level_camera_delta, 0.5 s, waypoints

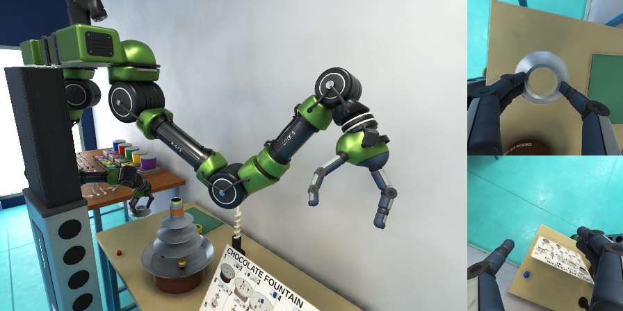R 207 216 422, -31 85 -42, -93 -19 32, 97, tips 0 -58 146, 12 56 147, -12 56 147. L -453 631 1197, -16 96 24, 71 -6 71, 50, tips 0 29 148, 12 -36 148, -12 -42 147. Base. Camera 810, 1 28 96, 100 -2 0

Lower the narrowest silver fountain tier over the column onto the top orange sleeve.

R501500500500500500501t500499500i500501500m500501500 L614358381505532495485t500490498i500516498m500500500 B500500500
